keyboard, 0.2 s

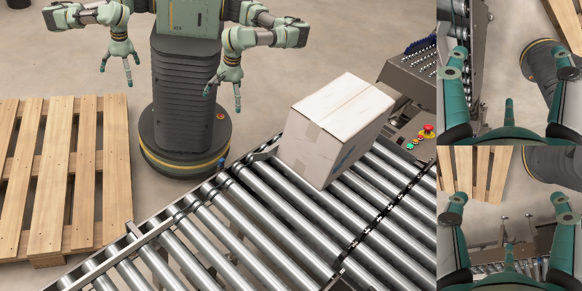R -289 915 1224, 0 100 0, 100 0 -5, 142, tips 0 -82 147, 71 41 147, -71 41 147. L 114 899 1100, 0 100 0, -100 0 4, 142, tips 0 82 147, 71 -41 147, -71 -41 147. Camera 1788, 6 73 68, 100 -9 0

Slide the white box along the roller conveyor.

R> f19 L> d1 f18
